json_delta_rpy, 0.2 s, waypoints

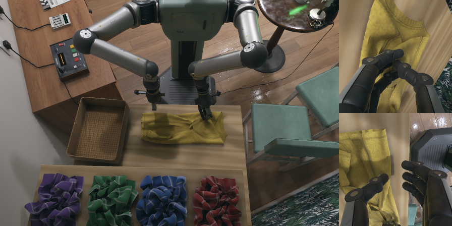R 430 -189 847, 1 0 -100, -100 0 -1, 25, tips 0 -22 144, 23 20 146, 0 20 146, -23 20 146. L 485 96 798, 52 20 -83, 78 28 56, 0, tips 0 4 145, 23 5 144, 0 -13 148, -23 5 144. Base. Camera 958 -72 2008, -38 -3 -93, -2 100 -3

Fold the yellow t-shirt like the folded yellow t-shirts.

{"right": {"position": {"x": 0.0, "y": -0.1, "z": 0.0}, "rotation": {"roll": -0.1, "pitch": -0.1, "yaw": 0.0}, "thumb": {"thumb_x": 0.0, "thumb_y": -0.1, "thumb_z": 0.0}, "index": {"index_x": 0.0, "index_y": 0.4, "index_z": -0.2}, "middle": {"middle_x": 0.0, "middle_y": 0.1, "middle_z": 0.0}, "ring": {"ring_x": 0.0, "ring_y": 0.2, "ring_z": 0.1}}, "left": {"position": {"x": -6.0, "y": -0.6, "z": -3.6}, "rotation": {"roll": 0.1, "pitch": -0.4, "yaw": 1.0}, "thumb": {"thumb_x": 0.0, "thumb_y": -9.6, "thumb_z": -4.9}, "index": {"index_x": 0.0, "index_y": -0.5, "index_z": -0.1}, "middle": {"middle_x": 0.0, "middle_y": 11.7, "middle_z": -4.2}, "ring": {"ring_x": 0.0, "ring_y": 0.3, "ring_z": -0.2}}}
